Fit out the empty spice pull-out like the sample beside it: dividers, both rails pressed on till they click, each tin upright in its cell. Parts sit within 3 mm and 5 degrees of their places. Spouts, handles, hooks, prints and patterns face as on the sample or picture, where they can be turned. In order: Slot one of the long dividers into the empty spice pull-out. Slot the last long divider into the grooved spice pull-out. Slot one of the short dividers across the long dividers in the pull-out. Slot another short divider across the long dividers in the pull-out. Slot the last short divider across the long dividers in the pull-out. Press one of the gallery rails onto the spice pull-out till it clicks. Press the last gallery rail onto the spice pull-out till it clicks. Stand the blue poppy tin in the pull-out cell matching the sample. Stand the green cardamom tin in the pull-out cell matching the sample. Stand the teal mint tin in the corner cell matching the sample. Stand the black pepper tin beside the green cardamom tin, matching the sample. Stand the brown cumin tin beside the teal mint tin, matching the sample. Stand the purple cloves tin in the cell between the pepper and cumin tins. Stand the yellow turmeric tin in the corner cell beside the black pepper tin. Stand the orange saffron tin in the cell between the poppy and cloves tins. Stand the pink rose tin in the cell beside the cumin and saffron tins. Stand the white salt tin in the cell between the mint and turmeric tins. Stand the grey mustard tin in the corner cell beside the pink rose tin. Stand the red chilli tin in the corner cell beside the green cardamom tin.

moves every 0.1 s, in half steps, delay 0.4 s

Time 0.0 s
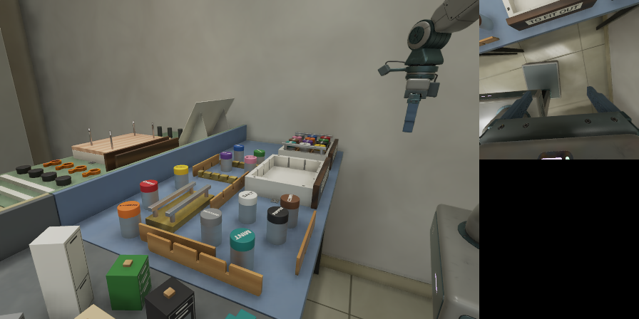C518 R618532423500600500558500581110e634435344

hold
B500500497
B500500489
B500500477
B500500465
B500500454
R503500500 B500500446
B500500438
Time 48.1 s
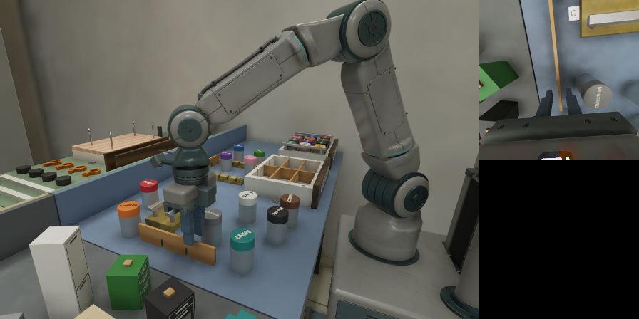C518 R478582361500600500543500590025e553479379

hold
hold
R501498502500500500475
hold
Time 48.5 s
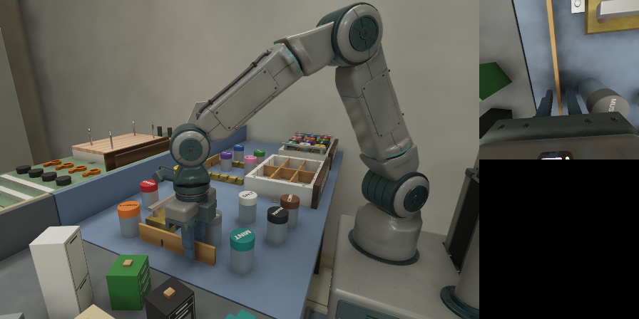C518 R477589361499600499543501590025e550481378

R500500500
hold
hold
hold
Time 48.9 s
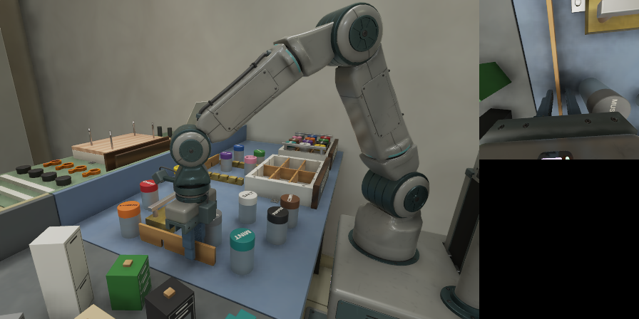C518 R478589361499600499543501590008e550481378

R500486500
R500466500
R501434502
R504412505
R516410517
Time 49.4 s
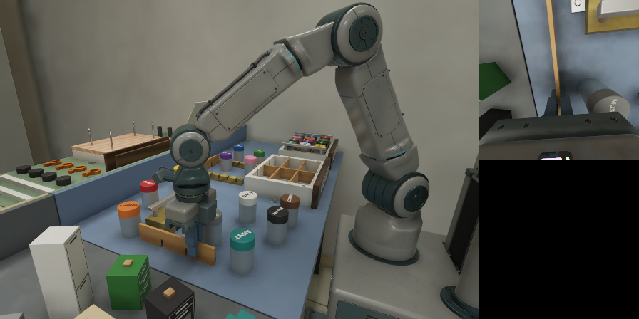C518 R478589361500600500543501590005e550481378

R529420534
R548438556
R561456572502500499500
R569474580
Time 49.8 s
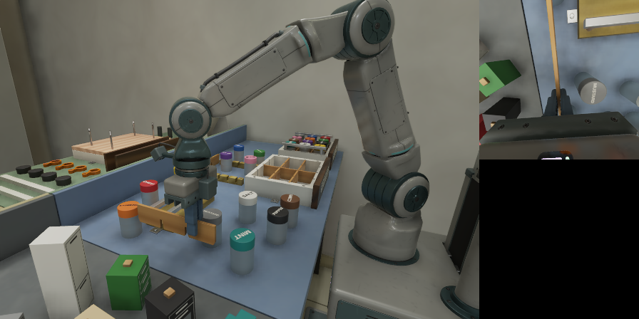C518 R478574361499600499543501590005e555478379

R571486581
R572492583
R572496583
R572500583
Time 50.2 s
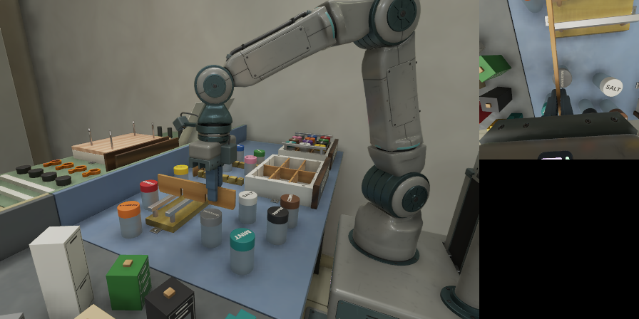C518 R489562374499600499543501590005e569472385

R571500581
R572500583
R572500583
R574500582
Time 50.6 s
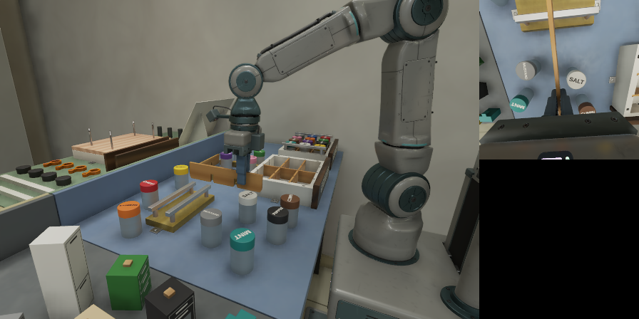C518 R505561392499600499543501590005e585469391

R573500581
R571500581
R570500584
R572502583e538504504
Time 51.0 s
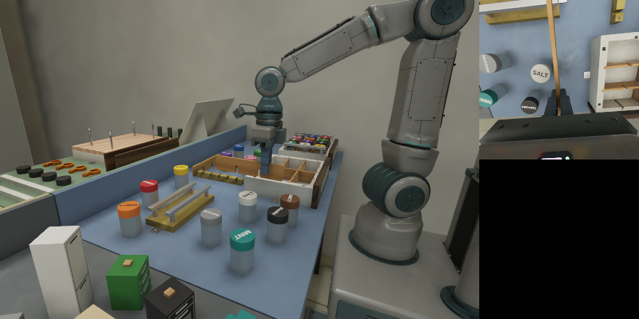C518 R520561410499600499543501590005e599468393

R571508581e530504505
R565522577
R558534569
R541540548
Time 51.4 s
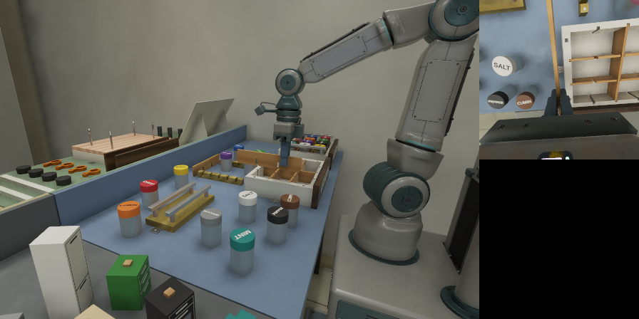C518 R536561428499600499543501590005e610469393

R521542526
R506530509
R501516502
hold
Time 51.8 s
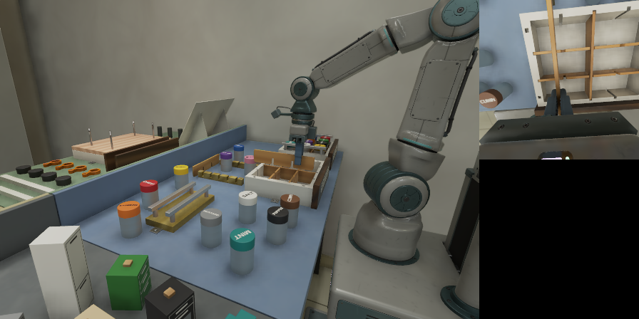C518 R550566443499600500543501590005e613469394

hold
hold
R500502500
R500508500500498500500
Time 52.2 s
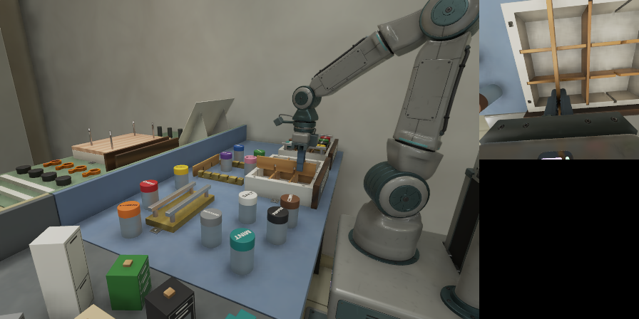C518 R551572445499600500543500590005e610469395

R500510500
R499510498
R499510498
R500508500
R500506500
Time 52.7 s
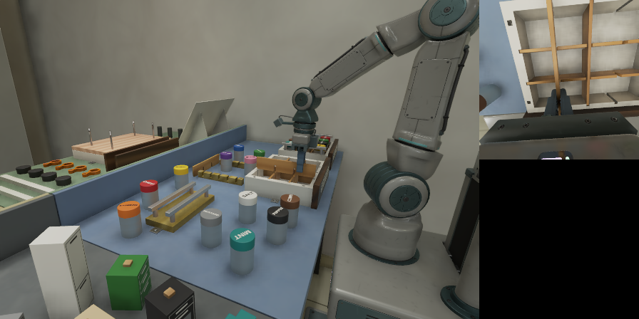C518 R551573445500600500542500591005e609469395

R500502500
hold
hold
R500514500
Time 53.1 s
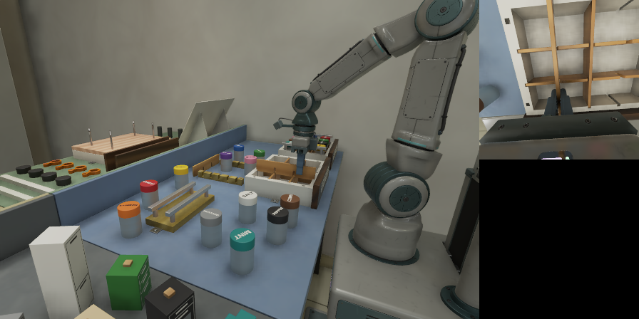C518 R551575445499600500543500591005e608469395

R500528500
R500540500
R500544500
R500534500
R500520500
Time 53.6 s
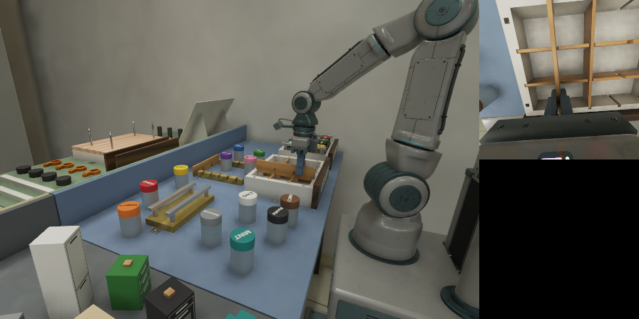C518 R551576445499600500543500591005e606468396

hold
R500504500
hold
hold
